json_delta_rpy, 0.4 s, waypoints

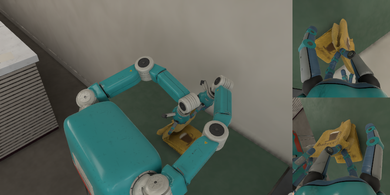R 526 33 1028, -29 41 -86, 41 -76 -50, 0, tips 0 -7 125, 75 0 122, 0 6 124, -76 0 122. L 382 15 1032, 10 38 -92, -45 84 31, 0, tips 0 3 124, 75 0 122, 0 -10 125, -76 0 122. Base. Camera -209 -581 1929, 42 61 -67, 82 -57 -1

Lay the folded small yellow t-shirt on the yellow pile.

{"right": {"position": {"x": 13.3, "y": -61.1, "z": -41.7}, "rotation": {"roll": -0.5, "pitch": 0.8, "yaw": 0.5}, "thumb": {"thumb_x": 0.0, "thumb_y": 29.8, "thumb_z": -23.1}, "index": {"index_x": 0.2, "index_y": 0.0, "index_z": -0.6}, "middle": {"middle_x": 0.0, "middle_y": -36.6, "middle_z": -33.2}, "ring": {"ring_x": -0.1, "ring_y": 0.0, "ring_z": -0.1}}, "left": {"position": {"x": 12.5, "y": -61.3, "z": -43.6}, "rotation": {"roll": 0.0, "pitch": 2.2, "yaw": 0.5}, "thumb": {"thumb_x": 0.0, "thumb_y": -28.5, "thumb_z": -22.8}, "index": {"index_x": 0.7, "index_y": 0.0, "index_z": -0.1}, "middle": {"middle_x": 0.0, "middle_y": 39.3, "middle_z": -34.6}, "ring": {"ring_x": 0.2, "ring_y": 0.0, "ring_z": 0.1}}, "base": {"forward": -0.1, "left": 0.0, "turn_left": 0.0}}
